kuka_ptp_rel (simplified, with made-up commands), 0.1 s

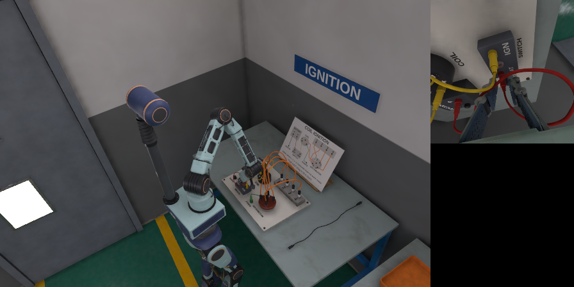R joints -28 53 -38 132 97 64 -171, 390 111 83, 10 57 -82, -99 17 0, 24. Torso joints 445. Base. Camera -394 -944 1518, 39 66 -65, 78 -60 -14

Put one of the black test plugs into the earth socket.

PTP_REL {A1 0.28, A2 -1.84, A3 -1.43, A4 0.60, A5 -2.42, A6 0.20, A7 0.77}
